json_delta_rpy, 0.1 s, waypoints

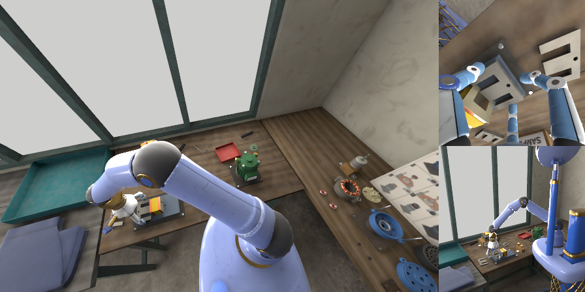R 229 499 36, 1 0 -100, 78 63 0, 80, tips 0 -60 146, 21 12 143, -52 32 146. Base. Camera 15 143 754, 61 -7 -79, -11 -99 0

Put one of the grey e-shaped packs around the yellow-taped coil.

{"arm": {"position": {"x": 1.7, "y": -7.1, "z": 2.3}, "rotation": {"roll": -0.4, "pitch": 0.0, "yaw": -0.6}, "grip": 0.46, "thumb": {"thumb_x": 1.0, "thumb_y": 21.0, "thumb_z": -1.0}, "index": {"index_x": -0.5, "index_y": -0.4, "index_z": -0.7}, "middle": {"middle_x": 20.3, "middle_y": -27.6, "middle_z": -3.8}}, "base": {"forward": 0.4, "left": -0.1, "turn_left": 0.0}}
